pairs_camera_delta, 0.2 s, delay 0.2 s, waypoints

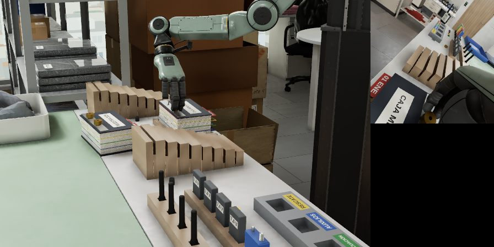R -32 -63 1725, 1 95 30, 23 29 -93, 18, tips 20 37 148, 31 74 150, 8 75 150, -13 49 79. Base. Camera 583, -1 -95 -31

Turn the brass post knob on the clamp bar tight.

position x=+1 y=+1 z=+0 rotation rx=+0.1 ry=+15.3 rz=+4.8 grip=-16 thumb thumb_x=+2 thumb_y=+19 thumb_z=-5 index index_x=-2 index_y=-11 index_z=-4 middle middle_x=-1 middle_y=-9 middle_z=-4 ring ring_x=+0 ring_y=+0 ring_z=-6 | base forward=+1 left=+0 turn_left=+0.1
